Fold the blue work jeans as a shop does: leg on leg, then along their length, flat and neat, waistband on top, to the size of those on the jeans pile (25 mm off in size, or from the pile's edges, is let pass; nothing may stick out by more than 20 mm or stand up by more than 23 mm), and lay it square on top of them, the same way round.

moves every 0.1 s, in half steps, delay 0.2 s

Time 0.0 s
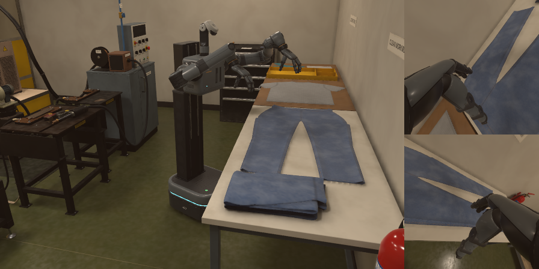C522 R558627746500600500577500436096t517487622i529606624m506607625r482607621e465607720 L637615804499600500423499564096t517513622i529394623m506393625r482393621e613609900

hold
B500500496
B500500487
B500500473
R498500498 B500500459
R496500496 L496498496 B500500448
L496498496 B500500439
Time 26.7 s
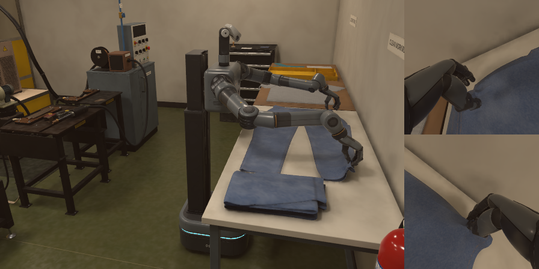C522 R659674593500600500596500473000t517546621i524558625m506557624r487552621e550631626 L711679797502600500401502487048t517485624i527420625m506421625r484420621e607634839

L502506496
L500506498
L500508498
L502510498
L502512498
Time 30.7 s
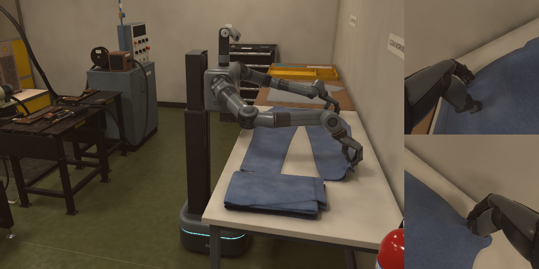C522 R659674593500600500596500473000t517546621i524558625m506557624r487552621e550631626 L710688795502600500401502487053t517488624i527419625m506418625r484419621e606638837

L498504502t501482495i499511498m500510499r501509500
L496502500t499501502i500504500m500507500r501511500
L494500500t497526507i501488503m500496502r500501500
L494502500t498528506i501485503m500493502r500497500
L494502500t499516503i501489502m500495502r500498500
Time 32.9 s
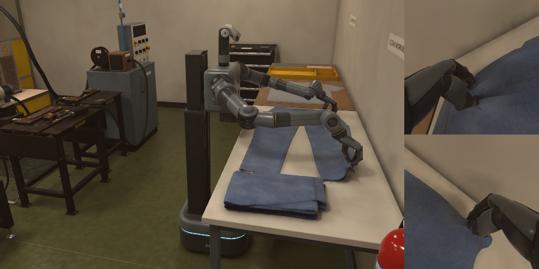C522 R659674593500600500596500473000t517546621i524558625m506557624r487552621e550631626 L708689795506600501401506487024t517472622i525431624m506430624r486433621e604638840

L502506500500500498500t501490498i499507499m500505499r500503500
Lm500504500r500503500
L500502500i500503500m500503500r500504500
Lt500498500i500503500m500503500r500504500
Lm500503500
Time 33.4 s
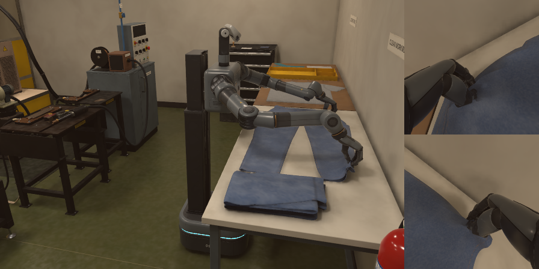C522 R659674593500600500596500473000t517546621i524558625m506557624r487552621e550631626 L708689795508600502401508487005t518459620i525439623m506437623r486437621e604639840

L502504500t500498500i500503499m500503500r500503500
Lt500497499i500504499m500503499r500503500
Lt500495499i500504499m500503499
L502504500t501491497i500506498m500504499
Lt501489496i499508498m500505499r500502500
L502504502500500498500t502484493i499511496m500506498
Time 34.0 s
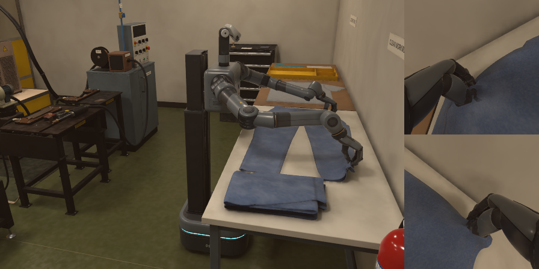C522 R659674593500600500596500473000t517546621i524558625m506557624r487552621e550631626 L709689795508600502401508487001t518458620i525441623m506440623r486442621e604639840

L504504502t502482491i499513495m500506498r500502500
Lt503479490i499514494m500506498r500502500
L504504500i499515494m500506498
L504504502t503478489i499516494m500506498
L504504502t503477489m500507498r500501500
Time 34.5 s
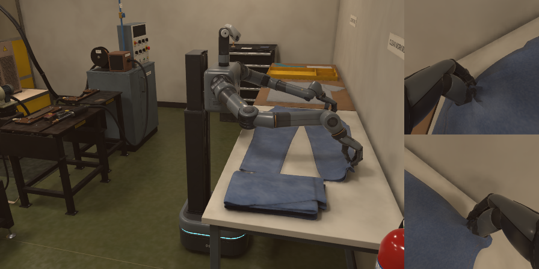C522 R659674593500600500596500473000t517546621i524558625m506557624r487552621e550631626 L709689795509600502401509488000t518457620i525442623m506444622r487444621e604639840

Lt503477488i499517493r500502500
Lt504476488i499518493m500507497
Lm500508497r500502500
Lt504475488
Lt504475487i498518492r500502500
Lt504474487
Li498519492
Lm500508496
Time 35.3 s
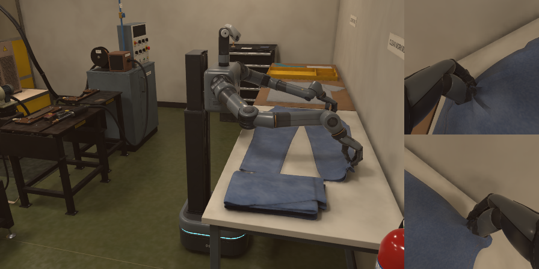C522 R659674593500600500596500473000t517546621i524558625m506557624r487552621e550631626 L710689795509600502401509488000t517457621i524442624m506445623r487448622e604639840

hold
Lm500509496r500501499
L502504502t504474486
R500496500 L500496502
R498494502 L496484502500502502500r500501500
R496492502 L496476504
R496490502 L496470504500502502500i498520491
R496490502 L494470502500502502500
R496492502 L494472502500502502500
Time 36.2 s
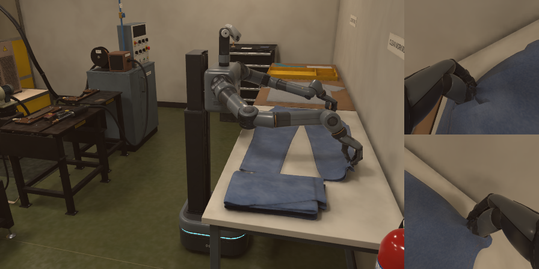C522 R658673594500600500596500473000t517546621i524558625m506557624r487552621e550631625 L709685796508600501401508489000t517457621i524443624m506446624r487449621e604637841

R496492502 L496472504500504502500
R496492502 L496472502
R496492502 L496472504500502502500
R496492502 L496472504500502502500
L496482502500502502500
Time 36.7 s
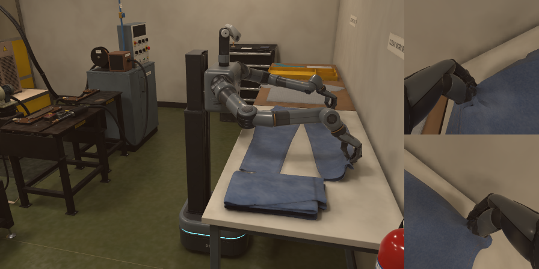C522 R658671594500600500596500473000t517546621i524558625m506557624r487552621e548630625 L708678796506600501401506491000t517457621i524443624m506446624r487449621e604634843

L498494500
hold
hold
hold
hold
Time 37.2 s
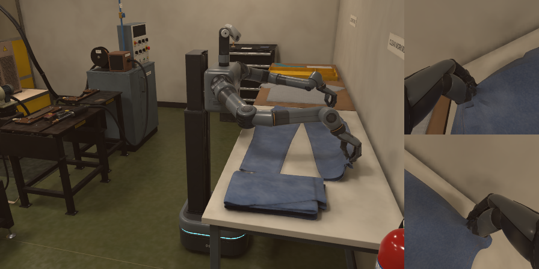C522 R657670594500600500596500473000t517546621i524558625m506557624r487552621e548630625 L707675796505600501400505492000t517457621i524443624m506446624r487449621e604632843

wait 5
R486476503498502498500e479484489 L488480503500502498500
R473454508498502494500 L476462507500504496500
R465444512498500492500 L467454510500506496500
R463446512498500494500 L465456508498506496500e478470533
R463450510498500494500 L467460508500506498500
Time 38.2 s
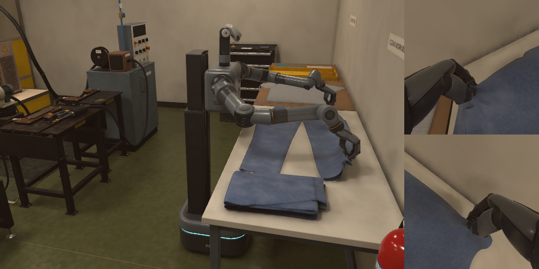C522 R654664596502600499596497473000t517546621i524558625m506557624r487552621e541626622 L704670797507600501400507494000t517457621i524443624m506446624r487449621e601630848

R463454510498500494500 L467464508500506498500
R461458510500500494500 L467466508500506496500
R459458512500500494500 L465468508500506496500
R457460512498500492500 L463468510500506496500
R455462511498500492500 L461470512498508496500
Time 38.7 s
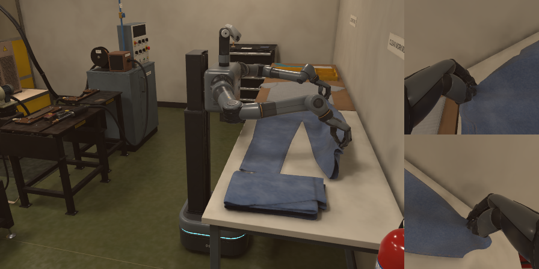C522 R644652599508600497596491473000t517546621i524558625m506557624r487552621e527619618 L696660799510599500401510500000t517457621i524443624m506446624r487449621e594622856

R451462511498500494500e434436502 L459472512498508494500
R449462511498500494500 L459472512500508494500
R457470510e449414515 L465478510500506496500
R469482508500500496500e465434516 L476486507498506496500
R477486509500500496500e469478510 L482490505
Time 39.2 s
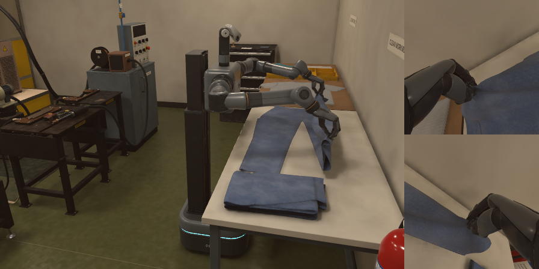C522 R632643602515599495595485473000t517546621i524558625m506557624r487552621e511602620 L686653802516599499401516507000t517457621i524443624m506446624r487449621e583612863

R475488511i498480491e472528500 L480490505500504498500
R461486508498500496500e464568498 L469486510500506494500
R451484509498500494500e452576503 L461484512500508492500
R445488509498500494500 L457488508498508494500e450346467
R449492509498500494500 L460494506498510494500e457360453
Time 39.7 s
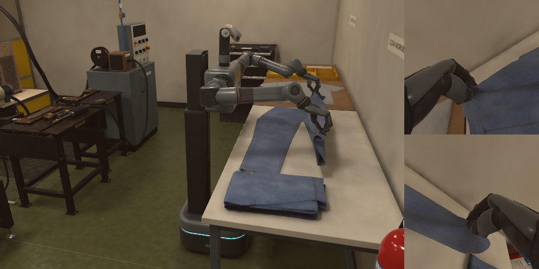C522 R625639605518598495595481474000t517546621i524558625m506557624r487552621e501610621 L679650804520598498403520511000t517457621i524443624m506446624r487449621e573594864

R453496509498502494500 L461496512498510494500
R453498513498500494500 L461498514498508496500
R453496515498500494500 L461496516498508496500
R451496515498500494500 L457496518496510494500
R449498513498500494500 L457496516496510494500
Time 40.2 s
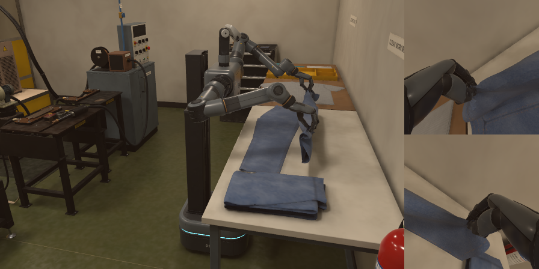C522 R612638608525597493593474474000t517546621i524558625m506557624r487552621e489625626 L669648805525597495405526520000t517457621i524443624m506446624r487449621e562571857

R451498511498500496500 L461498512498508494500t504474486
R470498506498500498500 L475500509
hold
R502500500500500500500 L500502502
hold
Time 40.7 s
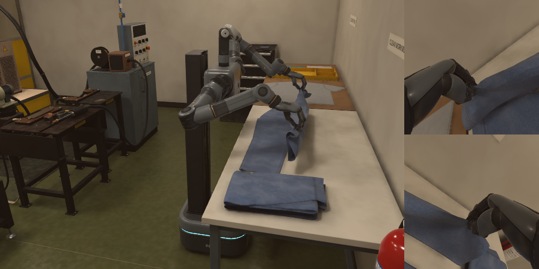C522 R601637611529595491592469474000t517546621i524558625m506557624r487552621e482633632 L660647808530595492408531525000t517457621i524443624m506446624r487449621e552572858

hold
hold
hold
R498500500
hold
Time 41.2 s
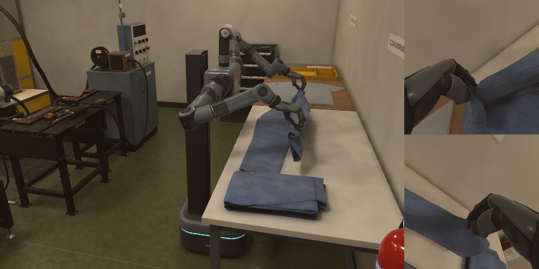C522 R601637611529595491592470474000t517546621i524558625m506557624r487552621e482633632 L660648808530595492408531525000t517457621i524443624m506446623r487449621e552572858

hold
hold
hold
hold
hold
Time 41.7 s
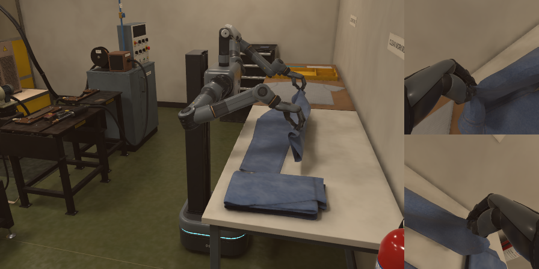C522 R601637611529595491592470474000t517546621i524558625m506557624r487552621e482633632 L660648808530595492408531525000t517457621i524443624m506446623r487449621e552572858

hold
hold
hold
hold
hold
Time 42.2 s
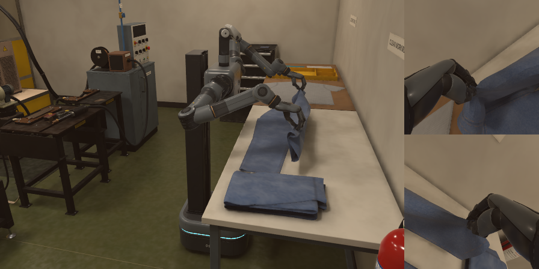C522 R601637611529595491592470474000t517546621i524558625m506557624r487552621e482633632 L660648808530595492408531525000t517457621i524443624m506446623r487449621e552572858

hold
hold
hold
hold
hold
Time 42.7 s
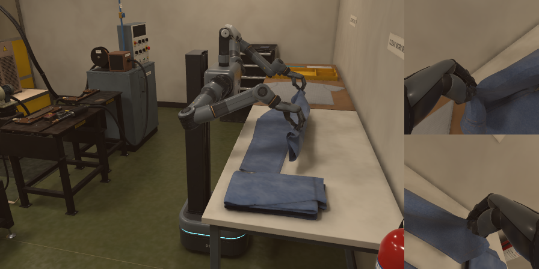C522 R601637611529595491592470474000t517546621i524558625m506557624r487552621e482633632 L660648808530595492408531525000t517457621i524443624m506446623r487449621e552572858

hold
hold
hold
hold
hold
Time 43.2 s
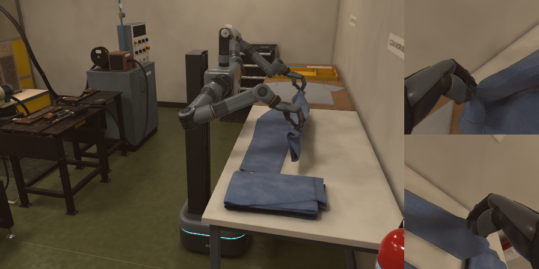C522 R601637611529595491592470474000t517546621i524558625m506557624r487552621e482633632 L660648808530595492408531525000t517457621i524443624m506446623r487449621e552572858

hold
hold
hold
hold
hold
